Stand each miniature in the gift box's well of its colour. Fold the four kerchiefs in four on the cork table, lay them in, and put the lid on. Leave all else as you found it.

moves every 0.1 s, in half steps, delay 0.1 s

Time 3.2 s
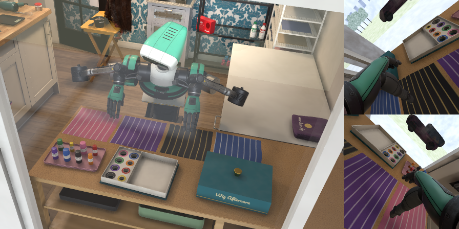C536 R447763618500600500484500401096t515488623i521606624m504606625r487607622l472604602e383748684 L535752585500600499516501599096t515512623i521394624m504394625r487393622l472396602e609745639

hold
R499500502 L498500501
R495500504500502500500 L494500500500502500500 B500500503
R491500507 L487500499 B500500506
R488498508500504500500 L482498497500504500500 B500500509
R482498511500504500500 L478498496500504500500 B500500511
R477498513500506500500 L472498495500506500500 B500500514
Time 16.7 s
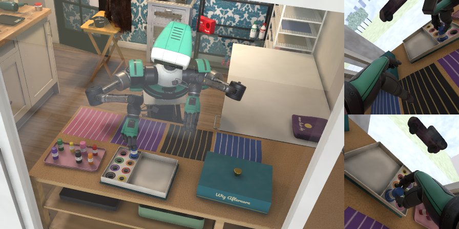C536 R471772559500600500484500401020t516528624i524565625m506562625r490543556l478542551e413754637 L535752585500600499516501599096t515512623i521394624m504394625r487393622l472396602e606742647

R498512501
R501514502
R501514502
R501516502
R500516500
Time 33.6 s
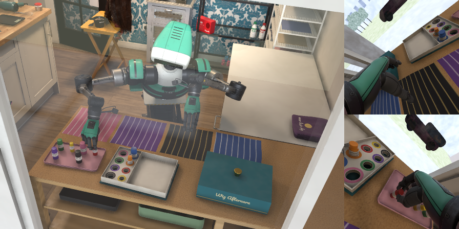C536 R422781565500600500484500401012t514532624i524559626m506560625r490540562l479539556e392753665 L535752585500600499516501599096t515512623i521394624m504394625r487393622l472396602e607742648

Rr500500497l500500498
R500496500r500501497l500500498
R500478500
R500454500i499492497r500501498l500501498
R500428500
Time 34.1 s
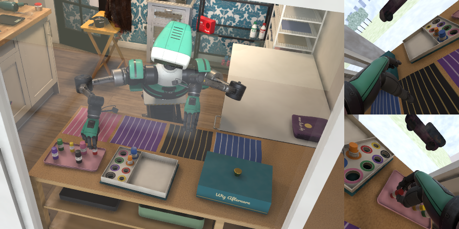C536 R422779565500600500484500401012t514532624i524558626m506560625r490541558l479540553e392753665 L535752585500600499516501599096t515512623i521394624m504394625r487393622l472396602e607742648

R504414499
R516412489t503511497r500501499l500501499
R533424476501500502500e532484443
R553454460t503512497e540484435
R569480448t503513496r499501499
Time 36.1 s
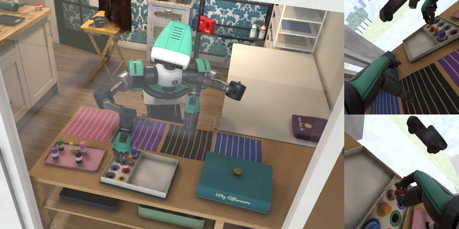C536 R464774534499600500484500401012t515532624i525558626m506560625r490542556l478542551e426752628 L535752585500600499516501599096t515512623i521394624m504394625r487393622l472396602e606742648

hold
Rt504514496i497490497
hold
hold
R500500500
R502504501
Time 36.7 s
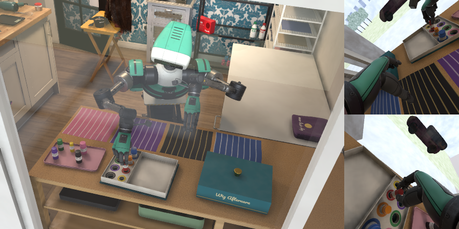C536 R464774534500600500484500401012t516532624i524559626m506560625r490542556l478542551e426752629 L535752585500600499516501599096t515512623i521394624m504394625r487393622l472396602e607742648

R502510501
R501514502
R498516501
R500516500
R500516500
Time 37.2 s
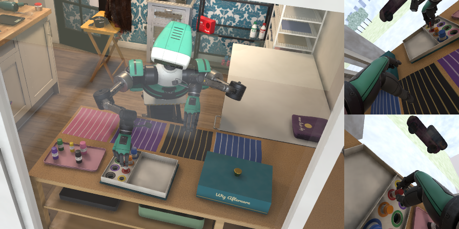C536 R464777534500600500484500401012t516532624i524559626m506560625r490542556l478542551e425753629 L535752585500600499516501599096t515512623i521394624m504394625r487393622l472396602e607742648

R500514500
R500510500
R501506502
Rt502514496i498489496
hold
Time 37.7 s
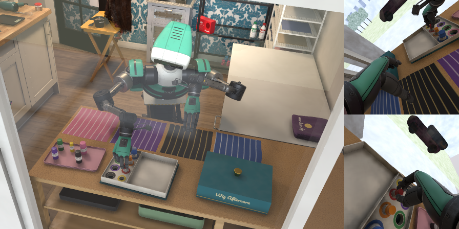C536 R464780534500600500484500401012t516532624i524559626m506560625r490542556l478542551e425755629 L535752585500600499516501599096t515512623i521394624m504394625r487393622l472396602e607742647

R500500500
hold
Rt502511497i498492497m500496498
Rt501504499i499497499m500499499
Rt500499500i500501500m500501500
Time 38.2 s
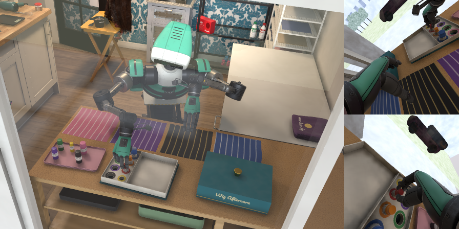C536 R464780534500600500484500401012t515532624i525558626m507560625r490542556l478542551e425755629 L535752585500600499516501599096t515512623i521394624m504394625r487393622l472396602e607742647

Rt500499500i500501500m500501500
Rt500498500i500502500m500502500
Rt500498500i500502500m500503500
Rt500495500i500507500m500506500r500499501l500499501
Rt500495500i499509499m500506500r501497503l500498504
Rt500497500i499507499r500498506l500499503
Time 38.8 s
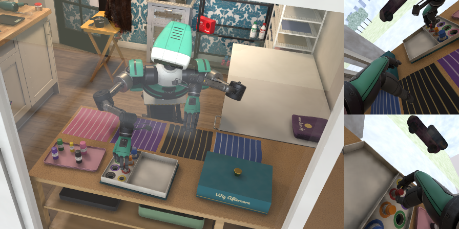C536 R464780534500600500484500401023t515527625i525564626m507565625r490542557l478541552e425755629 L535752585500600499516501599096t515512623i521394624m504394625r487393622l472396602e607742647

Ri499503500l501499505
Rr500500503
Ri500499500r500500502l501499504
Rr500500502l500500502
Rr500500502l500500502
Rr500500502
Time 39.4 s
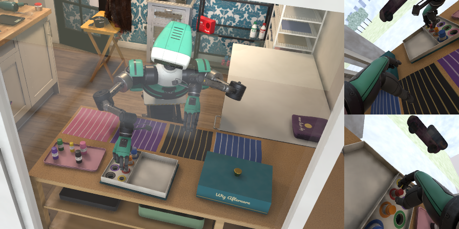C536 R464780534500600500484500401028t515525625i524568625m507568625r490540564l478539559e425755629 L535752585500600499516501599096t515512623i521394624m504394625r487393622l472396602e607742647

Rr500500502
R500488500
R500468500
R493446504
R478434512
R455444525
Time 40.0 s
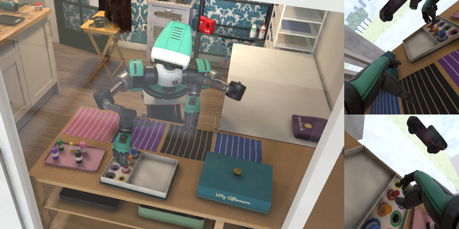C536 R463773534500600500484500401028t515525625i524568625m507568625r490540566l478539560e426753629 L535752585500600499516501599096t515512623i521394624m504394625r487393622l472396602e606742647

R431470536e445492532
R416492542e431502544
R412500543e431506550
R415498544
R413500545
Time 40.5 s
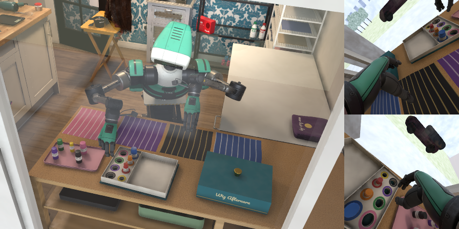C536 R445767543500600499484499401028t515525625i524568625m507568625r490540566l478539560e413751637 L535752585500600499516501599096t515512623i521394624m504394625r487393622l472396602e606742647

R413500545
R413498545
R413500545
R415498544
R415498544
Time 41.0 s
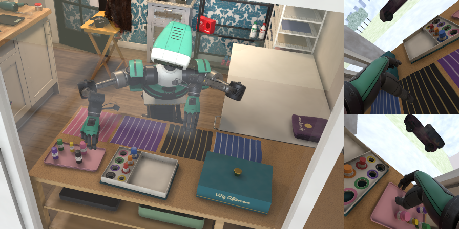C536 R423768554500600500484500401028t515525625i524568625m507568625r490540566l478539560e400753651 L535752585500600499516501599096t515512623i521394624m504394625r487393622l472396602e606742647

R413498545
R413500545
R412500543
R418506541
R425522537
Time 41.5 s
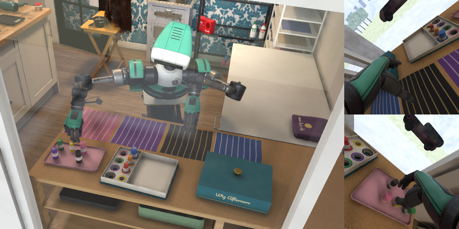C536 R401768565500600500484500401028t515525625i524568625m507568625r490540566l478539560e391752666 L535752585500600499516501599096t515512623i521394624m504394625r487393622l472396602e606742647

R448540529
R473558516
R493562504
R500550500
R502530499
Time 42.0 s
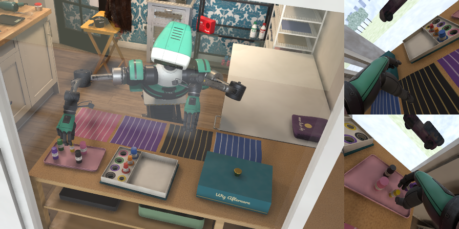C536 R392780570500600500484500401028t515525625i524568625m507568625r490540566l478539560e388751676 L535752585500600499516501599096t515512623i521394624m504394625r487393622l472396602e606742647

R501512502
R500502500
R500500500
hold
Rt500504500i500497500m500498500
Rt500506500i500495500m500496500
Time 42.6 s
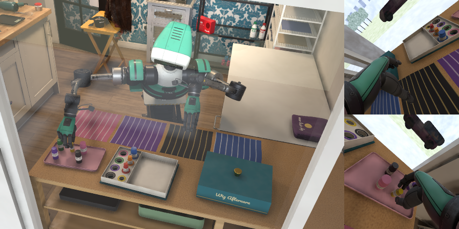C536 R392782570500600500484500401028t515525625i524568625m507568625r490540566l478539560e388751677 L535752585500600499516501599096t515512623i521394624m504394625r487393622l472396602e606742647

Ri500495500m500496500
Rt500505500i500494500m500496500
Rt500505500i500494500m500496500
Rt500505500i500494500m500496501
Rt500500499i500499500m500496501
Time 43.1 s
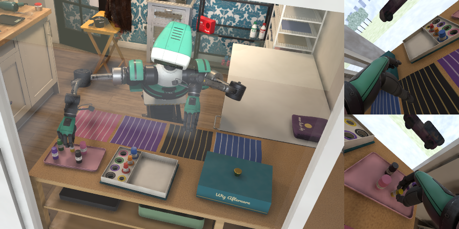C536 R392782570500600500484500401013t515533625i524560626m507562625r490540566l478539560e388751677 L535752585500600499516501599096t515512623i521394624m504394625r487393622l472396602e606742647

Rt500500499m500495500
hold
Rt501508499i499495499m500498499r500500499
Rt501514497i499492498m499497498r500500497l501500497
Rt501512497i499494498
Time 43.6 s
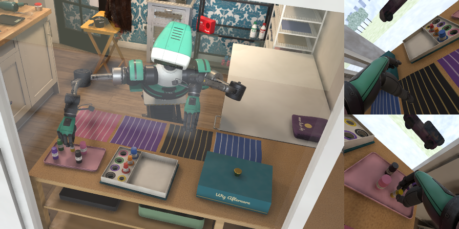C536 R392782570500600500484500401011t515532625i524559626m507559626r490540565l478539559e388751677 L535752585500600499516501599096t515512623i521394624m504394625r487393622l472396602e606742647

Rt501512497i499493498m500496498r500500497
Rt502511497i498493498m500495498r500500497l501500498
Rl501500498
Rr500500497l500500498
Rl500500498
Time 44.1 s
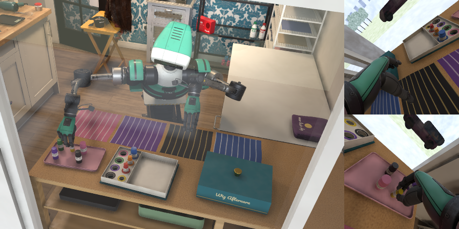C536 R392782570500600500484500401010t514534625i524559626m506559626r490540561l479539555e388751677 L535752585500600499516501599096t515512623i521394624m504394625r487393622l472396602e606742647

Rm500496498r500501497l500500498
R500488500
R500468500r500501498l500501498
R500442500
R501420502
R507412496r500501499l500501499
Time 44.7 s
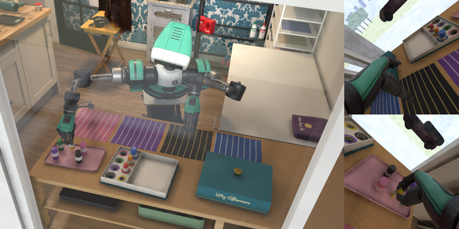C536 R392777569500600500484500401010t514534625i524559626m506559625r490541557l479540552e388751676 L535752585500600499516501599096t515512623i521394624m504394625r487393622l472396602e606742647

R521416486e514494453
R540438470
R561466456r499502499l500501500
R573492449t502512496i498492497m500495498
R578498443
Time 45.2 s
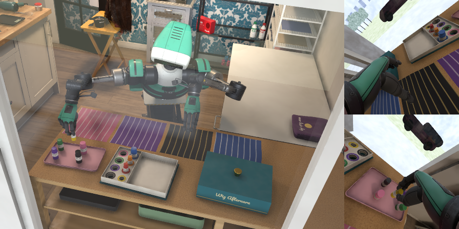C536 R400760565500600500484500401010t514534625i524559626m506559625r490542556l478541551e392750664 L535752585500600499516501599096t515512623i521394624m504394625r487393622l472396602e606742648

R578498443
R578498445
R578502445
R578504445e545492446
R578506445t502513496i499491497
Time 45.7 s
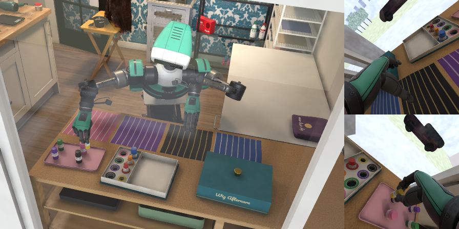C536 R419760551500600500484500401010t514534624i524559626m507559625r490543556l478542551e402751647 L535752585500600499516501599096t515512623i521394624m504394625r487393622l472396602e606742647

R576508446t502515496m499494498
R578510445t502515495
R576510446
R576510446m500494497
R576512446
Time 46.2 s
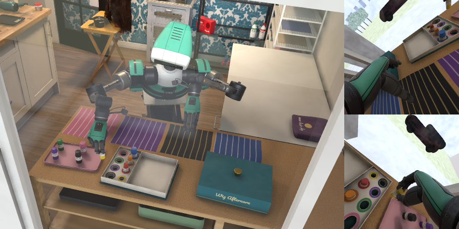C536 R438762537500600501484501401009t514534624i525558626m506558626r490543556l478542551e417749634 L535752585500600499516501599096t515512623i521394624m504394625r487393622l472396602e606742647

R578514445
R576514444i497490496
R564524453
R543542469
R522550483
